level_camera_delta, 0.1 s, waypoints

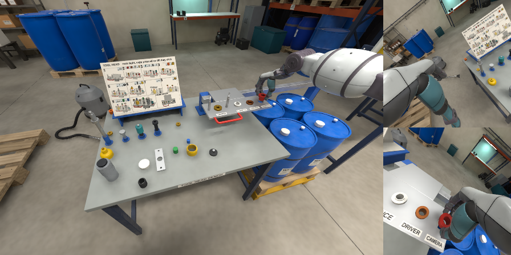R 418 441 738, 4 100 -1, -27 2 96, 39, tips 21 25 153, 34 84 155, 9 84 154. L -648 213 267, 0 100 1, 25 1 -97, 119, tips 21 14 152, 30 -130 154, 6 -130 154. Base. Head -14 44. Camera 646, 0 69 72, 100 0 0

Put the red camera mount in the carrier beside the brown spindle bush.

R500508500501500500486t502522495i499487497m500491497 L500500501499501500500t500500500 B500500500 E498500
